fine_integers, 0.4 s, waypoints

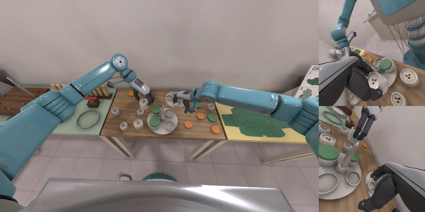R 508 -105 878, 0 0 -100, 79 62 0, 73, tips 15 3 124, 21 91 125, 4 91 125. L 500 99 923, -1 -1 -100, 32 95 -1, 45, tips 15 -16 124, 22 -77 125, 4 -76 125. Base. Head 2 53. Camera 136 3 1373, 60 2 -80, 4 -100 0
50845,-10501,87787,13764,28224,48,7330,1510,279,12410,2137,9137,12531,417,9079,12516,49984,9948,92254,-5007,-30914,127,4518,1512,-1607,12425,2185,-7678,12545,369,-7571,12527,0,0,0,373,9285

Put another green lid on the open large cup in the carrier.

55793,-18571,84862,13853,28171,39,7363,1492,277,12405,2139,9196,12533,409,9144,12532,51180,591,94731,-5027,-30939,170,2986,1696,-3786,11931,2076,-6179,12246,450,-6863,12326,-11,2,1,367,9289
